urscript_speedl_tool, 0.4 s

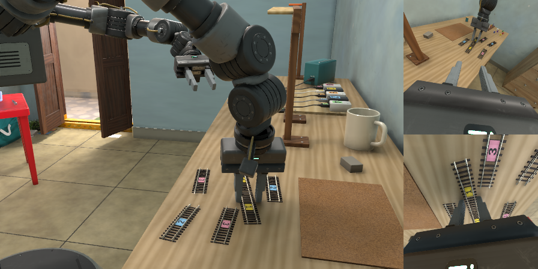R 90 360 665, 0 97 25, -100 0 -2, 27. L 5 225 1031, 27 38 -88, -95 -1 -30, 41. Camera 376, 0 33 94, 100 0 0

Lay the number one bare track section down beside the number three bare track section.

speedl(in_tool([-0.002, -0.002, -0.014, 0.00, 0.00, 0.00]), a=5) # right
rq_move(196) # right
speedl(in_tool([0.000, 0.000, 0.000, 0.00, 0.00, 0.00]), a=5) # left
rq_move(159) # left
